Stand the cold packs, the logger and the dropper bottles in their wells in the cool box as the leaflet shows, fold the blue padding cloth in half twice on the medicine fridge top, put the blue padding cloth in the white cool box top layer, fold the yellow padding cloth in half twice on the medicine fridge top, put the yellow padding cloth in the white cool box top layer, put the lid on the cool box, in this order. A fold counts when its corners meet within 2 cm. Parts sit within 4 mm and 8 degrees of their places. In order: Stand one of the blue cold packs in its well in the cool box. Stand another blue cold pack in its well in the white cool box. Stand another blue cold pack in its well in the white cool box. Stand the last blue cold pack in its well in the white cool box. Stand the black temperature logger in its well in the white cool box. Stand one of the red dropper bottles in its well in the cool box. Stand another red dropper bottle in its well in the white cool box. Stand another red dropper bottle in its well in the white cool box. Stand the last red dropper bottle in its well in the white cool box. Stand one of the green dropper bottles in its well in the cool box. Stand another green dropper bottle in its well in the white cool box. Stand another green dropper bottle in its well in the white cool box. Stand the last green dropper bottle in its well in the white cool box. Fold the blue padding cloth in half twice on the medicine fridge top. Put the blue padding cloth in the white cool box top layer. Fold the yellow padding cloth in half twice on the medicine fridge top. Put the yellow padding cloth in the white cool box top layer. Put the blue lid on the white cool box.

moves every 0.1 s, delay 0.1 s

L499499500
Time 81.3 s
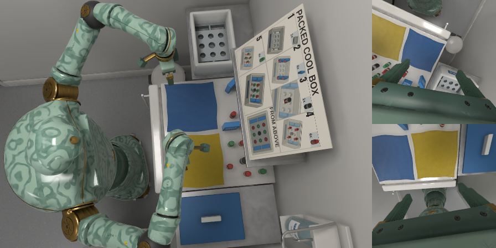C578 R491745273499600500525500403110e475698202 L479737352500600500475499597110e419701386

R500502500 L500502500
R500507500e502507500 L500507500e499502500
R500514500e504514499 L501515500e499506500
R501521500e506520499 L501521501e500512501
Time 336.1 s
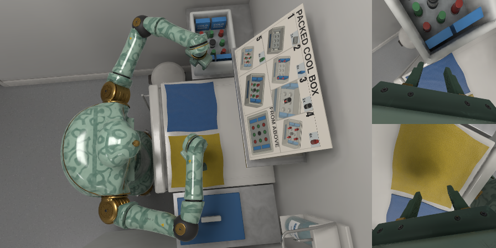C578 R505797279499600500422499437061e497744207 L513783379507599508579499438049e451754408

R511506510500515500504 L499515465497483501503
R511505510501515500500 L500517465497483501500
R510505509501514499500 L500518465497483501504
R510505509500514499500 L500518465497482501500
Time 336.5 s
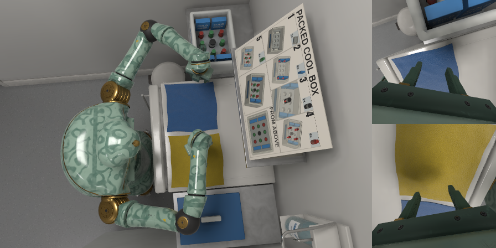C578 R510799283499600500411499455065e498746212 L513789364504600506592499460056e459757405

R510506510500514499500 L500518465497482501503
R510506510500514500500 L501519465498483501500
R510505508500514500504 L501518465498483500504
R508504507500512499500 L500516468498485500500
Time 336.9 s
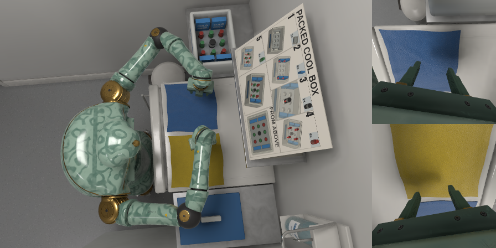C578 R515802288499600500403499477067e500748216 L514798347501600503599500488067e468762399

R506504507500510499500 L500513473497487500503
R505503506500508500500 L500510481498490500500
R504502504501505500500 L500507487499493500500
L499503493
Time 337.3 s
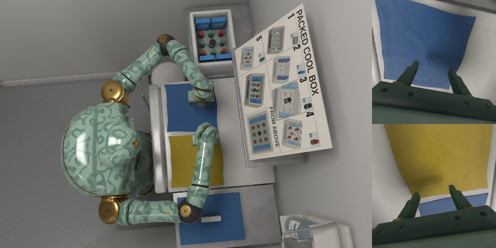C578 R517804291499600499400499491069e500750220 L514804337500600500600500506070e475768394

R500499500500501499500
hold
hold
hold
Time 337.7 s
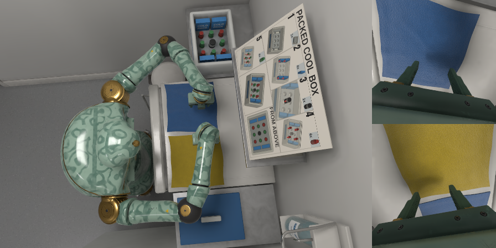C578 R518804291500600500400500493069e500750221 L514804336500600500600500507070e476769393

B497506500
B493517500
B488528500
B484536500
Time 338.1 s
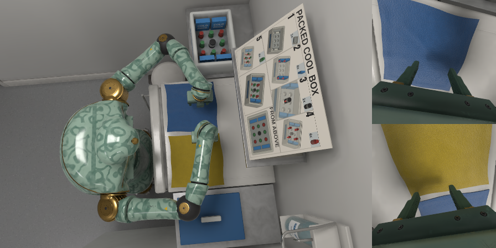C578 R517804293500600500400500493069e499750223 L513804338500600500600500507070e474769396

B482540500
B483541500
B485536500
B488528500
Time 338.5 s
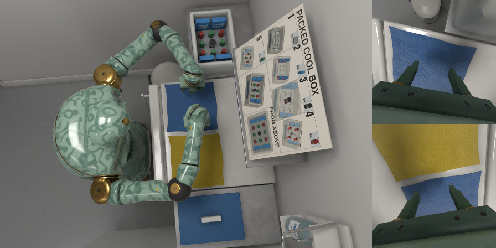C578 R508804310500600500400500493069e491750239 L505804354500600500600500507070e467769412

B492517500
hold
hold
hold
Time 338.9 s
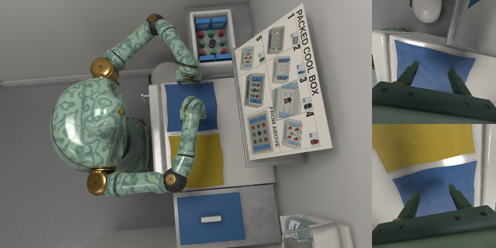C578 R504804317500600500400500493069e487750247 L501804362501600500600499507070e463769420

hold
hold
hold
hold
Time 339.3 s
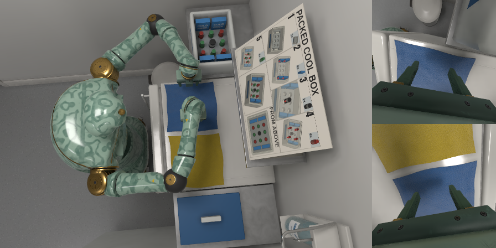C578 R505804317500600500400500493069e487750247 L501804362500600500600500507070e463769420

R499505499 L500505499
R498511499 L501512498
R498518498 L502520497
R499522498500501500500 L503523497
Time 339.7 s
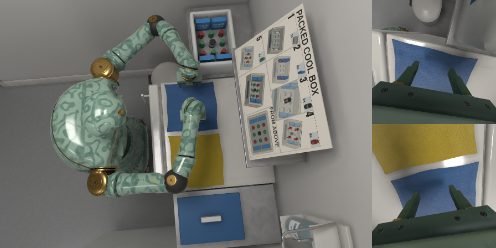C578 R504807317500600500400500493069e487751246 L501808362500600500600500507070e463770420

R498522498 L503523497
R498519498 L502520497500501500500
R499514498501500500500 L502514498
R499509499 L501509499
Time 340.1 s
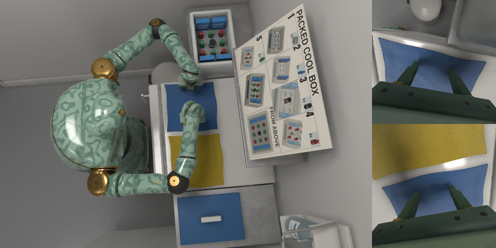C578 R504816316500600500400500493069e489756245 L503817360500600500600500506070e464776419

hold
L499501500
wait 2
R500500500
R500501500 L499500500
